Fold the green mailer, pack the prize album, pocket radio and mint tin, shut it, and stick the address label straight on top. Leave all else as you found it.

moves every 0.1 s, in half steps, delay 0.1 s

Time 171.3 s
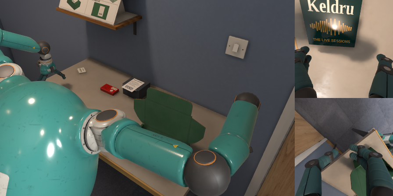C537 R572670391500600500403500477028t500477646i512522647m488522646e531607328 L367705546500600500554500584126t500589637i512412638m488412638e321609500

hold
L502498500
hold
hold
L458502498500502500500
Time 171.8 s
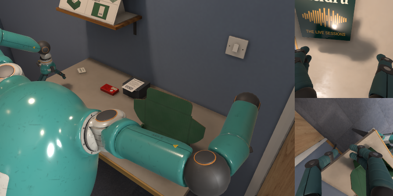C537 R572670391500600500403500477028t500477646i512522647m488522646e531607328 L367704546500600500554500584126t500589637i512412638m488412638e321609500

L415502497500504500500
L395502495500504498500
L403502494500504500500
L441502496
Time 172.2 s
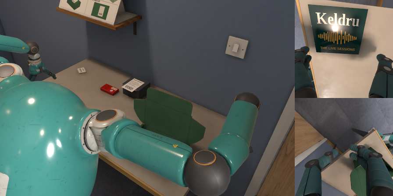C537 R572670391500600500403500477028t500477646i512522647m488522646e531607328 L350705545501600500556500583126t500589637i512412638m488412638e313611493

L480500498
hold
L500500500500500500500
hold
L500504500
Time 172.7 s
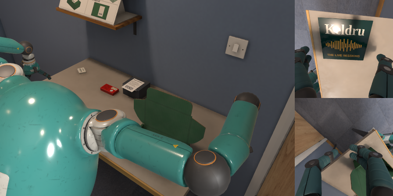C537 R572670391500600500403500477028t500477646i512522647m488522646e531607328 L345705545500600500557500582126t500589637i512412638m488412638e310612489

L502528500
L502552500
L500552500
L500538500
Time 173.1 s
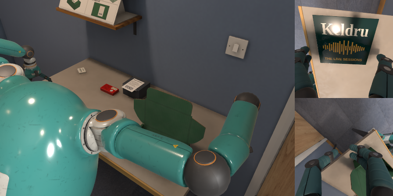C537 R572670391500600500403500477028t500477646i512522647m488522646e531607328 L345712545500600500557500582126t500589637i512412638m488412638e312612491

L502520500
hold
hold
Lt500494504i500504503m500505503
Lt500487509i500511508m500513508
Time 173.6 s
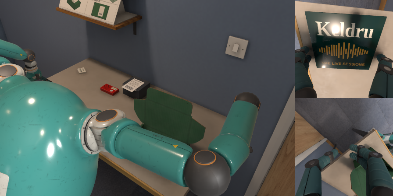C537 R572670391500600500403500477028t500477646i512522647m488522646e531607328 L345716544500600500557500582126t500589637i512412638m488412638e314612494

Lt500487508i500512508
Lt500487505i500513506m500512506
Lt500492503i500509504m500507503
L498506500t500499500i500508503m500506503
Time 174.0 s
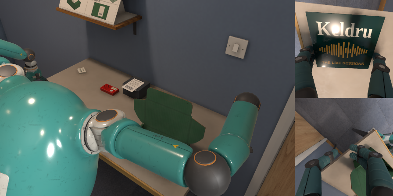C537 R572670390500600500403500477028t500477646i512522647m488522646e531607328 L345715545500600500557500582126t500580643i512420644m488420643e314612494

Lt500497501i500506502m500505502
Lt500485506i500514505m500513505
Lt500473508i500522507m500522507
Lt500470508i500524507m500524507
Lt500470508i500525507m500524507
hold
Lm500524507
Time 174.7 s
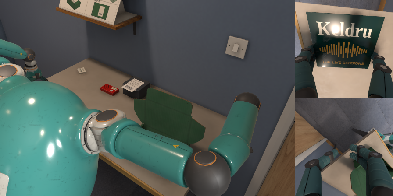C537 R572670390500600500403500477028t500477646i512522647m488522646e531607328 L345715545500600500557500582126t500577644i512423644m488423644e314612494

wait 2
L498494500
L498476500
L500438500
L502404498
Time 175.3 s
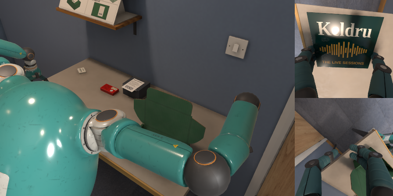C537 R572670391500600500403500477028t500477646i512522647m488522646e531607328 L345712545500600500557500582126t500577644i512423645m488423645e313612492

L508390497500502500500
L520398496498504500500
L553428490498508500500
L587460485500514500500
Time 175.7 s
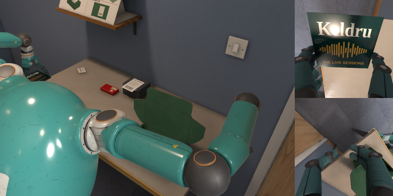C537 R572670390500600500403500477028t500477646i512522647m488522646e531607328 L347691544500600500558500581126t500577644i512423645m488423645e308611485

L603486481500518500500
L606498479500518500500
L608502479500518500500
L608502479500520500500
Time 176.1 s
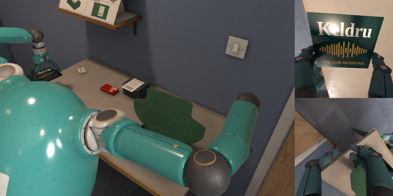C537 R572670391500600500403500477028t500477646i512522647m488522646e531607328 L367686541500600500567500574126t500577644i512423645m488423645e314609492

L608502479498520500500
L608502479498518498500e572484555
L608504479500518498500
L608502479502518498500
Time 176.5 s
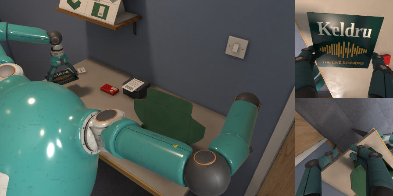C537 R572670391500600500403500477028t500477646i512522647m488522646e531607328 L391687536500600499577501564126t500577644i512423645m488423645e327607505

L608502477500518500500
L608502479500518500500
L606502479500518500500
L608502477500520498500e599496528
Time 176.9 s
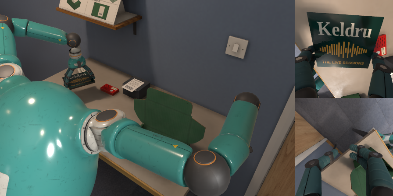C537 R572670391500600500403500477028t500477646i512522647m488522646e531607328 L414687532499600500585500553126t500577644i512423645m488423645e346605515

L608502479500520498500e603498521
L608502479500518498500e604502515
L606502477500518500500
L599502470500520500500
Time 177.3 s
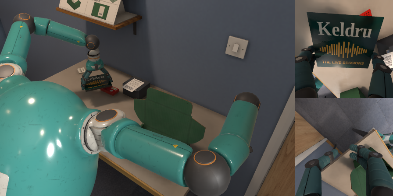C537 R572670391500600500403500477028t500477646i512522647m488522646e531607328 L438688528500600500592500540126t500577644i512423645m488423645e368605520

L575502444500522498500
L542502419500522498500
L502500405502522498500
L475502398502520498500e497482494
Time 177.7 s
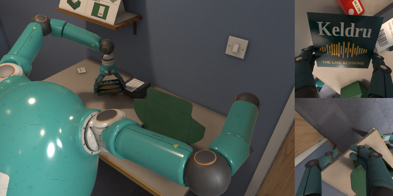C537 R572670391500600500403500477028t500477646i512522647m488522646e531607328 L454688516500600499597500525126t500577644i512423645m488423645e384606521

L465502397500518500500e495480494
L463502397498518500500e503484494
L463502395498518500500e513488493
L465500397500518500500e521484492
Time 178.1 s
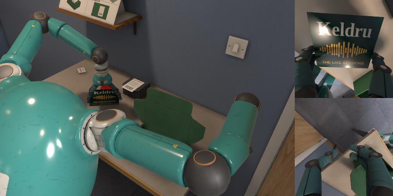C537 R572670391500600500403500477028t500477646i512522647m488522646e531607328 L448689494500600500599500511126t500577644i512423645m488423645e384602519

L467502397500520500500e537488488
L473504396498520500500e551490485
L502502401498520500500
L537502410500522500500
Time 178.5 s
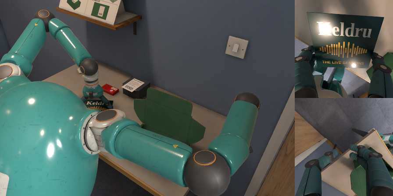C537 R572670391500600500403500477028t500477646i512522647m488522646e531607328 L442689471501600500600499496126t500577644i512423645m488423645e392599517

L569502424500520502500
L588502439498518502500
L595502446498518500500e589514450
L597502448498520498500e583514447
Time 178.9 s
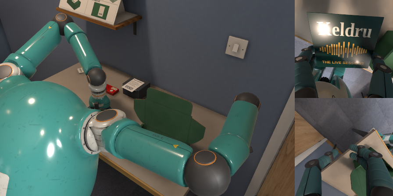C537 R572670391500600500403500477028t500477646i512522647m488522646e531607328 L455690455500600500598500481126t500577644i512423645m488423645e414601509

L597500448500520498500i500526507
L597502448500518498500
L595504450500518498500
L597502450500518498500
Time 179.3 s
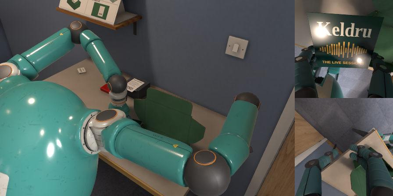C537 R572670391500600500403500477028t500477646i512522647m488522646e531607328 L476690444500600500595500467126t500577644i512423645m488423645e431605497

L597502450500518500500
L597502450500518498500
L595502448500518498500
L590502452500518498500
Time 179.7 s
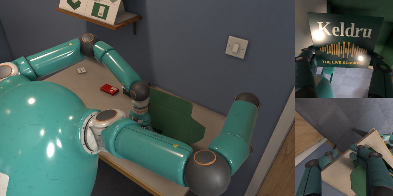C537 R572670391500600500403500477028t500477646i512522647m488522646e531607328 L497691433499600500589501455126t500577644i512423645m488423645e444612481

L557502472
hold
L502498502
hold
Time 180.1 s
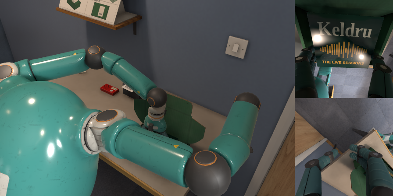C537 R572670390500600500403500477028t500477646i512522647m488522646e531607328 L510691427499600500585500448126t500577644i512423645m488423645e451617469

L500504502
L503524506
L505548510
L505560510
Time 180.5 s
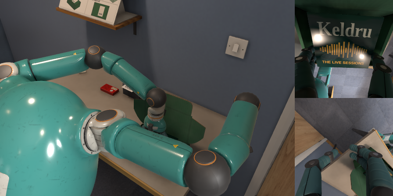C537 R572670391500600500403500477028t500477646i512522647m488522646e531607328 L510693427500600500585500448126t500577644i512423645m488423645e451618470

L503562506
L502562504
L502560502
L500548502
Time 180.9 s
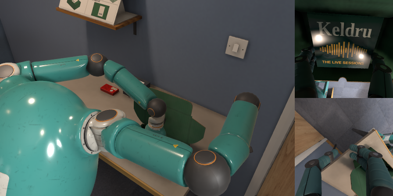C537 R572670391500600500403500477028t500477646i512522647m488522646e531607328 L511707429500600500585500448126t500577644i512423645m488423645e452626469

L500534500t500478506i500519506m500517505
L500516500t500493502i500506502m500505502
Lt500501500i500499500m500499500
L500506500t500502500i500498499m500498499
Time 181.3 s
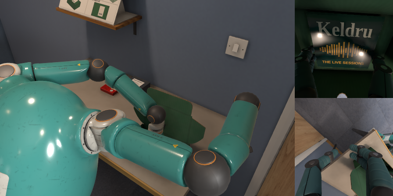C537 R572670391500600500403500477028t500477646i512522647m488522646e531607328 L511714429500600500585500448126t500578644i512423645m488423645e452631468

Lt500502499i500497498m500497498
Lt500503498i500496497m500496497
Lt500508494i500491494m500492494
Lt500508494i500490494m500491494
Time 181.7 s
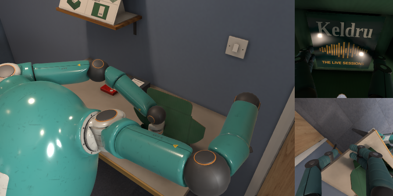C537 R572670391500600500403500477028t500477646i512522647m488522646e531607328 L511714429500600500585500448126t500581642i512420643m488420643e452631468

Lt500506495i500492495
Lt500501499i500499500m500499500
Lt500498501i500503502m500503502
Lt500498502i500504503
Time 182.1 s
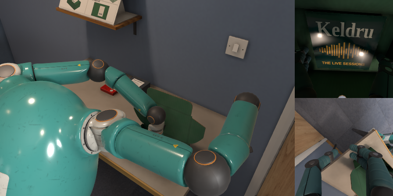C537 R572670391500600500403500477028t500477646i512522647m488522646e531607328 L511715429500600500585500448126t500589637i512411637m488412637e452631468

hold
Lt500499501
hold
L500492500t500502498i500498498m500497498
L500454500
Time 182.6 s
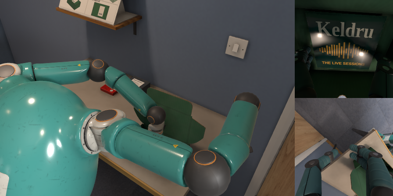C537 R572670391500600500403500477028t500477646i512522647m488522646e531607328 L511714429500600500585500448126t500586639i512414640m488415639e452631468

L500414500
L500394502
L494394503t500498502i500504503m500503503
L473408513502492502500t500490507i500511508m500511508e481432526
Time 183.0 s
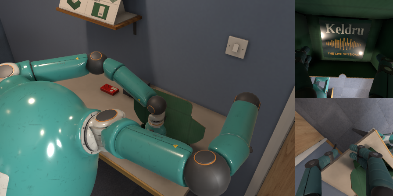C537 R572670391500600500403500477028t500477646i512522647m488522646e531607328 L511699429501600500585499448126t500588637i512413638m488412638e451622470

L449430527502484502500t500489507i500512507m500512508e469430546
L426460540502478502500t500488506i500513505m500514506e460446562
L410486548502472502500t500490504i500514503m500515503
L405500550504470502500t500493502i500511501m500512501
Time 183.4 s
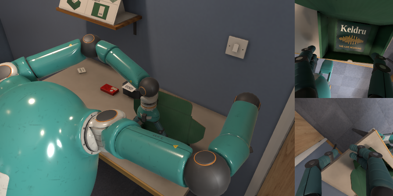C537 R572670391500600500403500477028t500477646i512522647m488522646e531607328 L501684434500600501590500457126t500578644i512425645m488424645e445608479

L405502550504470502500t500495500i500513500m500512500
L405504550504470502500t500495500i500512500m500511500
L405504550502470504500t500491500i500512500m500511500
L405504552502470504500t500490500i500512500m500512500
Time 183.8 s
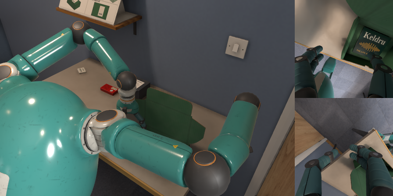C537 R572670391500600500403500477028t500477646i512522647m488522646e531607328 L480684444500600504598501478111t500569646i512441647m488441647e432601494

L405502552504470502500t500490500i500505500m500505500e432472545
L409502556504470502500t500491500i500504500m500505500e428472542
L418502565504470504500t500491500e424480542
L440504581504468504500t500495500i500501500m500501500
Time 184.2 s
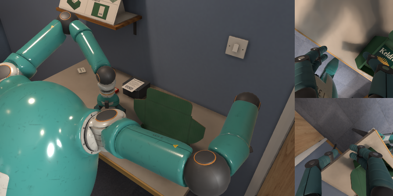C537 R572670391500600500403500477028t500477646i512522647m488522646e531607328 L459684456498600506600502501089t500556646i512451647m488450647e417595504

L466502596504468502500t500496500i500507500m500507500
L485502606504470502500t500499500i500501500m500501500
L493502609504470504500t500498500i500502500m500502500
L497502607504470502500t500497500i500498500m500498500
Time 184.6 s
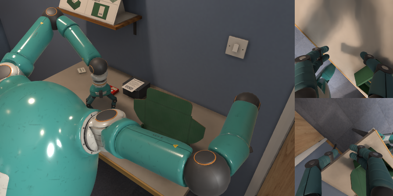C537 R572670391500600500403500477028t500477646i512522647m488522646e531607328 L450685475495600508597503524079t500551646i512455647m488455647e400595513

L499500609504470502500e453504515
L499500611504470502500
L499500611506470501500
L499502609506470501500
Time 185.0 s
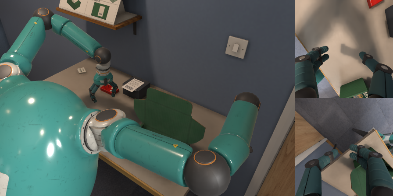C537 R572670391500600500403500477028t500477646i512522647m488522646e531607328 L449685499492599509589503545077t500548646i512454647m488453647e389597517

L499502609504470500500
L497502607504472500500
L497502607504472502500e498512504
L499502607506470501500
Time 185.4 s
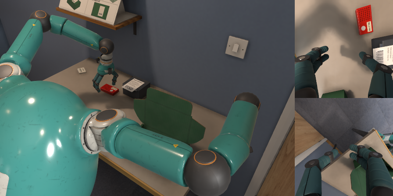C537 R572670391500600500403500477028t500477646i512522647m488522646e531607328 L448685522489599509577502564077t500548646i512453647m488453647e385601519

L499504607506470499500
L500522599504474500500
L499550583504478502500
L499578550504486502500
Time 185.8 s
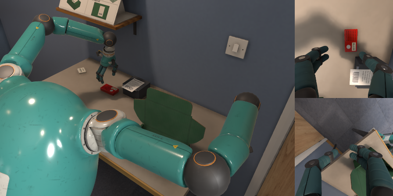C537 R572670391500600500403500477028t500477646i512522647m488522646e531607328 L447687545487599509561501579077t500548646i512453647m488453647e387606520

L500592518
L500562502
L500522500
hold
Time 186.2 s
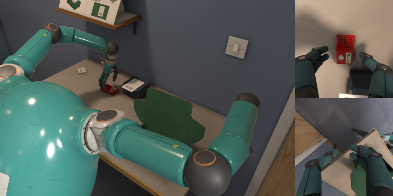C537 R572670391500600500403500477028t500477646i512522647m488522646e531607328 L447703552485598509556501583077t500548646i512453647m488453647e392616522

hold
hold
hold
L504530502
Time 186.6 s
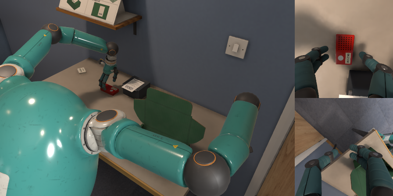C537 R572670391500600500403500477028t500477646i512522647m488522646e531607328 L447703552485598510556500583077t500548646i512453647m488453647e392616522

L504556502
L502558502
L502536502500500498500
L500518500
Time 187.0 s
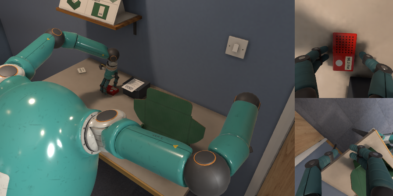C537 R572670391500600500403500477028t500477646i512522647m488522646e531607328 L448713552485598510556500583078t500548646i512453647m488453647e394622522

Lt500496499i500504500m500505500
L500510500t500489500i500512500m500513501
Lt500489500i500512500m500513501
Lt500489500i500512500m500513501
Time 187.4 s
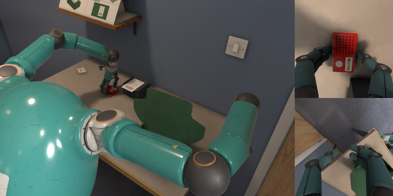C537 R572670390500600500403500477028t500477646i512522647m488522646e531607328 L447713552486599509557501582067t500541646i512460647m488454646e394623522

Lt500490500i500505500
Lt500501500i500501500
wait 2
Lt500499499m500501500
Lt500488498i500508499m500508500
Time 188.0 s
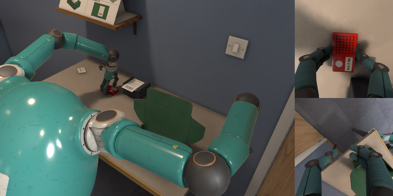C537 R572670390500600500403500477028t500477646i512522647m488522646e531607328 L447713552485599508557502582060t500538646i512465647m488455646e394623522

Lt500478495i500516497m500517499
Lt500472491i500522494m500525497
Lt500476492i500524494m500525497
Lt500476492i500531492
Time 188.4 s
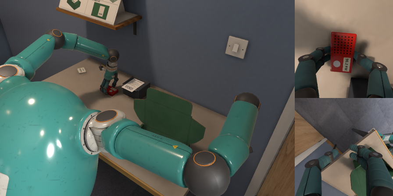C537 R572670390500600500403500477028t500477646i512522647m488522646e531607328 L448713552486599508557501582050t500530644i512463647m488462645e394623522

Lt500476492i500532492m500518498
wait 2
L502494504e502486498
L500476504
L500436502
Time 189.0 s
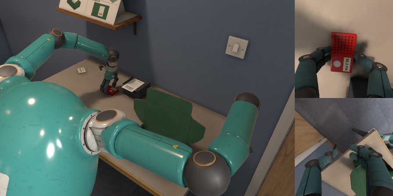C537 R572670391500600500403500477028t500477646i512522647m488522646e531607328 L448712552486599509557501582050t500531645i512464647m488463646e394622522

L500404498
L503388492502502500500
L502396478500506502500
L508428445500514500500
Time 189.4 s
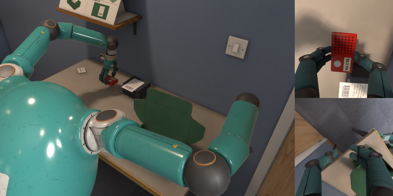C537 R572670391500600500403500477028t500477646i512522647m488522646e531607328 L448692551486599510557499582050t500531645i512465647m488464646e391612521

L515462412500524500500
L517486396500530502500
L519498391498530502500e511474489
L519504389498530500500e517476488
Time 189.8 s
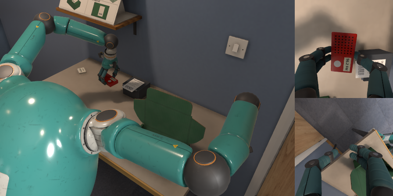C537 R572670391500600500403500477028t500477646i512522647m488522646e531607328 L451685532488598513571499570050t500531645i512465647m488464646e388603519

L517504390498530500500
L517504390500532500500
L519504391500532500500
L519504389498530500500
